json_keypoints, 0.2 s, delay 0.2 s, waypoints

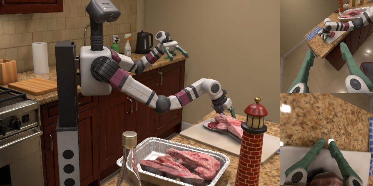R 672 -246 24, 56 4 -83, 51 -81 30, 14. L 500 103 275, 24 -90 -37, -97 -20 -14, 77. Camera -24 -1603 590, 17 94 -29, 98 -17 2
{"right": {"points": [604.5, -251.4, 123.2, 663.0, -232.4, 18.8, 680.4, -259.9, 29.1]}, "left": {"points": [471.4, 210.9, 319.9, 453.3, 93.5, 268.3, 547.6, 113.2, 282.2]}}

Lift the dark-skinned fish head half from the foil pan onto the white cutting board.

{"right": {"points": [592.5, -257.2, 122.4, 650.4, -238.7, 17.6, 667.7, -266.1, 27.8]}, "left": {"points": [471.7, 211.1, 319.2, 453.1, 93.5, 268.1, 547.5, 113.0, 281.6]}}
